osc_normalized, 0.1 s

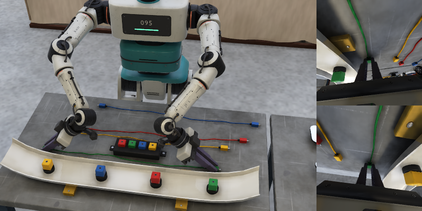R 584 -336 20, -3 -70 -71, 100 -4 0, 15. L 608 312 19, 3 71 -71, -100 4 0, 15. Base. Camera 1616 262 1192, -74 -11 -66, -13 99 -2

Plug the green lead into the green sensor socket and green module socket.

[-0.003, 0.000, 0.019, 0.000, 0.000, 0.000, 1.00, 0.000, 0.001, 0.016, 0.000, 0.000, 0.000, 1.00, 0.000, 0.000, 0.000]
